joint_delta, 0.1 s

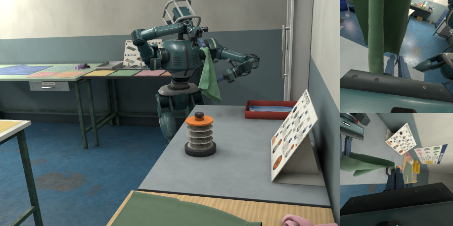R joints 124 24 -88 104 67 -79 -15, 522 -13 425, 85 15 -50, 49 8 87, 2. L joints 75 39 -72 78 142 -71 -76, 498 54 207, -24 -90 -37, -97 25 0, 11. Torso joints 323. Base. Camera 2468 -714 712, -92 23 -31, 26 96 -6

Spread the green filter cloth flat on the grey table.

R500500500500500500500501 L501498501495500498499496 B500500500
